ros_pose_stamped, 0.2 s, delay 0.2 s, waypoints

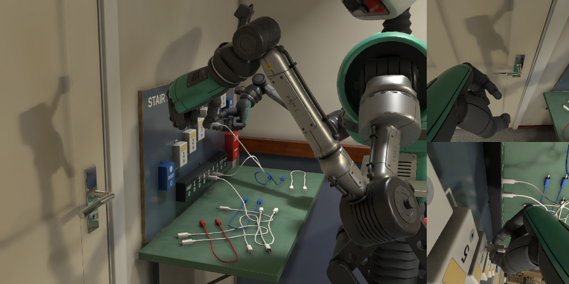R 563 -355 1058, 60 79 -9, -14 -1 -99, 2, tips 12 36 124, 16 60 127, 6 45 64, -10 43 56, -22 42 51. L 337 422 1219, 15 -56 -81, -96 -27 1, 14, tips 15 -26 124, 15 -67 125, 6 -43 74, -10 -41 66, -21 -39 60. Base. Camera 17 1242 1389, 32 -92 -23, -94 -33 1
right_pose: {position: {x: 0.5626, y: -0.3553, z: 1.0581}, orientation: {x: -0.686, y: 0.272, z: -0.181, w: 0.650}}
right_gripper: {position: 0.0018}
right_thumb: {thumb_x: 0.0118, thumb_y: 0.0356, thumb_z: 0.1241}
right_index: {index_x: 0.0156, index_y: 0.0597, index_z: 0.1267}
right_middle: {middle_x: 0.0065, middle_y: 0.0452, middle_z: 0.0636}
right_ring: {ring_x: -0.0097, ring_y: 0.0427, ring_z: 0.0562}
right_little: {little_x: -0.0221, little_y: 0.0415, little_z: 0.0509}
left_pose: {position: {x: 0.3373, y: 0.4220, z: 1.2190}, orientation: {x: 0.760, y: -0.574, z: 0.242, w: 0.188}}
left_gripper: {position: 0.0143}
left_thumb: {thumb_x: 0.0147, thumb_y: -0.0261, thumb_z: 0.1242}
left_index: {index_x: 0.0150, index_y: -0.0672, index_z: 0.1254}
left_middle: {middle_x: 0.0060, middle_y: -0.0434, middle_z: 0.0744}
left_ring: {ring_x: -0.0096, ring_y: -0.0405, ring_z: 0.0662}
left_little: {little_x: -0.0214, little_y: -0.0391, little_z: 0.0597}
base: {forward: 0.0000, left: 0.0000, turn_left: 0.000}

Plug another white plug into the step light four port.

right_pose: {position: {x: 0.5578, y: -0.3542, z: 1.0560}, orientation: {x: -0.687, y: 0.270, z: -0.182, w: 0.650}}
right_gripper: {position: 0.0034}
right_thumb: {thumb_x: 0.0128, thumb_y: 0.0337, thumb_z: 0.1241}
right_index: {index_x: 0.0156, index_y: 0.0603, index_z: 0.1268}
right_middle: {middle_x: 0.0063, middle_y: 0.0447, middle_z: 0.0639}
right_ring: {ring_x: -0.0100, ring_y: 0.0426, ring_z: 0.0566}
right_little: {little_x: -0.0216, little_y: 0.0422, little_z: 0.0513}
left_pose: {position: {x: 0.3373, y: 0.4220, z: 1.2190}, orientation: {x: 0.760, y: -0.573, z: 0.241, w: 0.189}}
left_gripper: {position: 0.0145}
left_thumb: {thumb_x: 0.0153, thumb_y: -0.0267, thumb_z: 0.1247}
left_index: {index_x: 0.0155, index_y: -0.0679, index_z: 0.1256}
left_middle: {middle_x: 0.0068, middle_y: -0.0434, middle_z: 0.0740}
left_ring: {ring_x: -0.0097, ring_y: -0.0408, ring_z: 0.0663}
left_little: {little_x: -0.0211, little_y: -0.0391, little_z: 0.0590}
base: {forward: -0.0007, left: 0.0001, turn_left: -0.001}
